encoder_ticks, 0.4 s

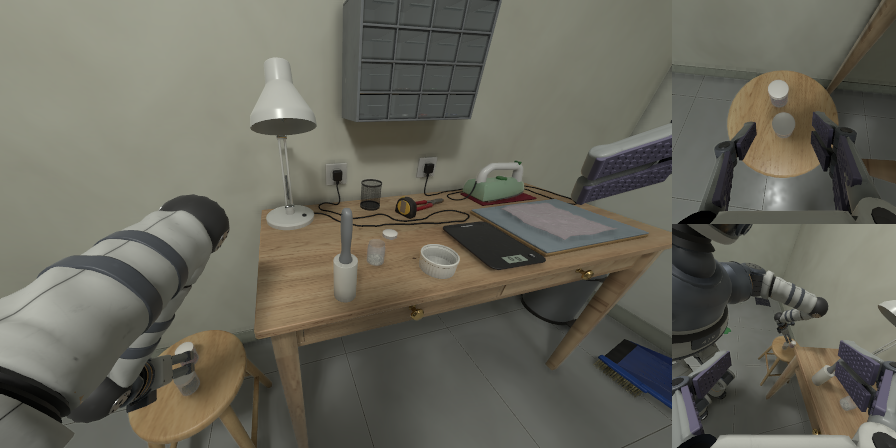R joints 151 58 79 107 -10 -68 95, 314 -69 1072, -28 86 -42, 82 44 36, 120. L joints 118 23 -34 126 -14 67 -137, 240 521 598, 40 45 -80, 75 -66 0, 70. Torso joints 366. Camera 153 42 1148, 78 40 -49, 46 -89 0
3767,2705,2949,3267,1939,1277,3124,120,3395,2310,1659,3485,1886,2814,488,70,366

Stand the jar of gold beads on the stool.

done
